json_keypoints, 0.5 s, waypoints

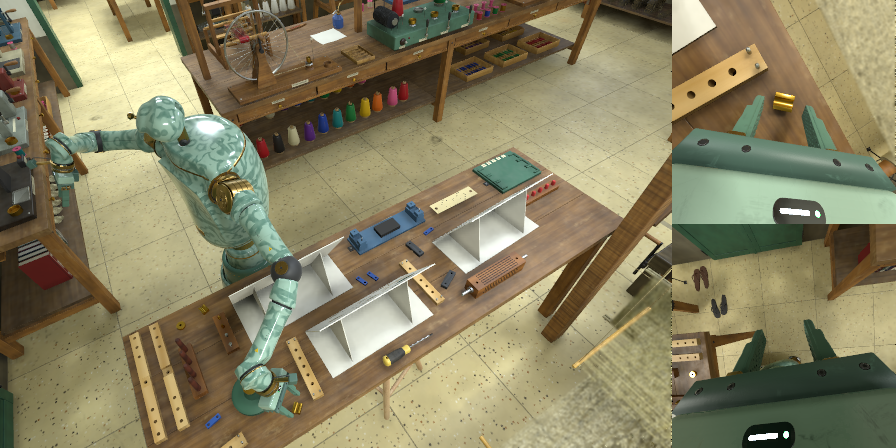R 461 -307 346, 45 -7 -89, -15 -99 0, 54. L 320 730 45, -21 37 -90, 86 51 1, 54. Base. Camera 450 1145 1279, -44 -50 -74, -70 71 -6
{"right": {"points": [406.7, -299.6, 452.7, 466.5, -270.8, 346.0, 455.5, -343.9, 345.8]}, "left": {"points": [344.8, 685.0, 153.5, 351.5, 748.6, 45.4, 288.0, 710.5, 44.4]}, "base": [0.0, 0.0, 0.000]}

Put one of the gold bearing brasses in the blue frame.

{"right": {"points": [406.6, -300.3, 452.7, 466.3, -271.8, 346.0, 455.9, -345.0, 346.2]}, "left": {"points": [339.7, 691.3, 130.8, 346.7, 755.0, 22.8, 283.1, 717.1, 21.7]}, "base": [0.1, -0.1, -0.001]}
